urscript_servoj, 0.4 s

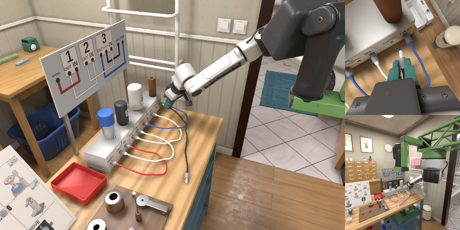R joints 65 89 -125 93 54 -41 71, 906 -301 68, 44 -16 -88, -33 -94 1, 14. Torso joints 456. Base. Camera 519 604 712, 30 -75 -58, -93 -37 0
servoj([1.1423, 1.5521, -2.1858, 1.6237, 0.9359, -0.7087, 1.2370])
rq_move(218)
set_torso([0.456])
set_base([0.000, 0.000, 0.0000])

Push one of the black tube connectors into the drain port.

servoj([1.1276, 1.5370, -2.1752, 1.5144, 1.2023, -0.5458, 0.6850])
rq_move(254)
